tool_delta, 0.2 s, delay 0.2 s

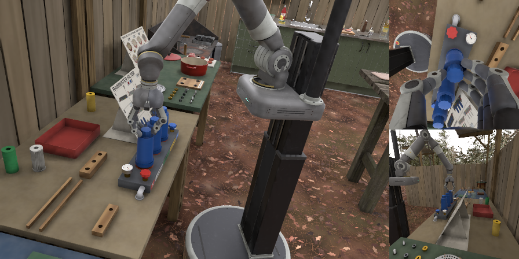R -115 600 1056, 0 100 0, -100 0 -3, 37, tips 0 -29 175, 30 24 177, 0 31 178, -30 24 177. Base. Camera 813, 6 48 87, 99 -12 0

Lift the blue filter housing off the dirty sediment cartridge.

R499501498500500402485t500508497i500499500m500491498r500499500 B500500500
